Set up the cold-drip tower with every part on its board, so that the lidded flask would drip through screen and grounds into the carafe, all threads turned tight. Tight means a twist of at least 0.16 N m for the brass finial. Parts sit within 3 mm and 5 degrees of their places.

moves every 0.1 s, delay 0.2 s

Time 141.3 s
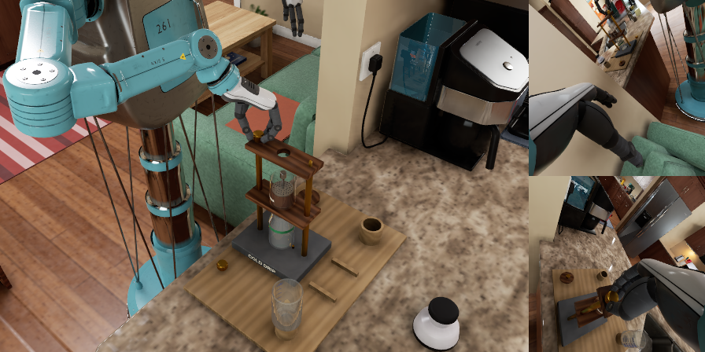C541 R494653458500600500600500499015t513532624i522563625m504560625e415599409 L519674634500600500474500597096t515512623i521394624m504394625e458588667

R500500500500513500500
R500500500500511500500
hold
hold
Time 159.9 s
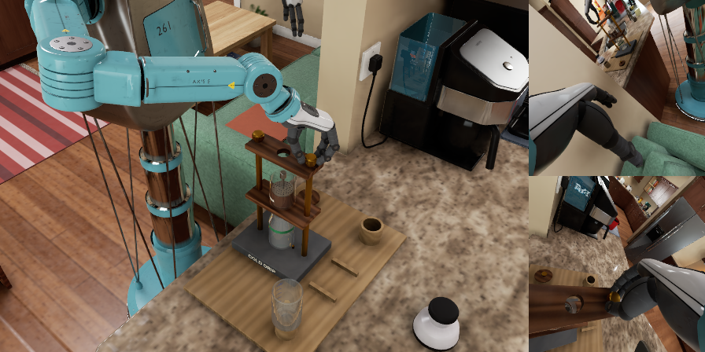C541 R519653438499600500600501508017t515532624i521563625m504564625e428590413 L519674634500600500474500597096t515512623i521394624m504394625e457589667

R501500500500549500500
R501499499500553500500
R501499499499555500500
R501499499499555500500
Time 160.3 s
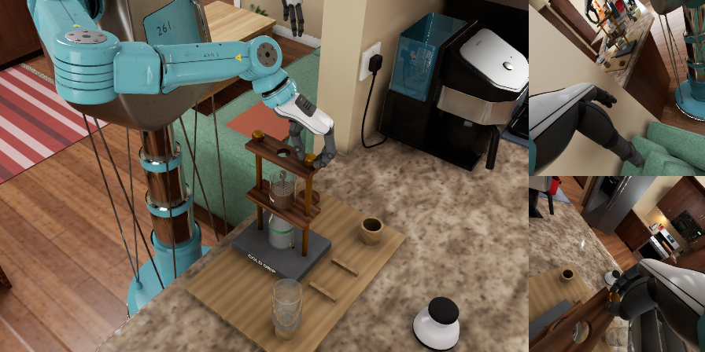C541 R520653439500600501582501443017t515532624i521563625m504564625e436590417 L519674634500600500474500597096t515512623i521394624m504394625e457589667

R501499499499555500500t501509498i500495499
R501499498500555500500t502510497i500494498e537506532
R500499499500554500500t502511497
R500500499499547500500e530499533
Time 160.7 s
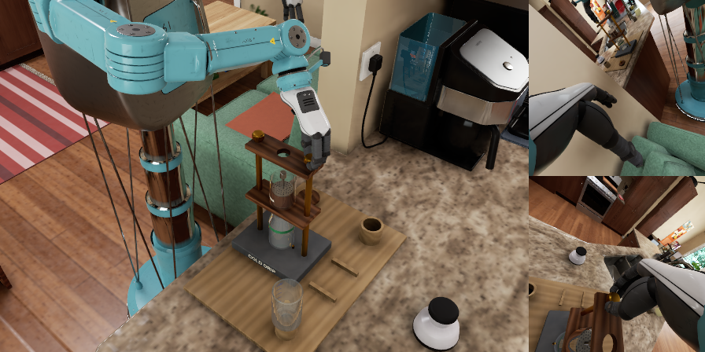C541 R520653438500600501516501401017t515531624i521562625m504563625e452593429 L519674634500600500474500597096t515512623i521394624m504394625e457588667

R500499500499537501500e524490530
R500499500499522500500
R500499500t501509498i499496499m500496499
Rt501508498
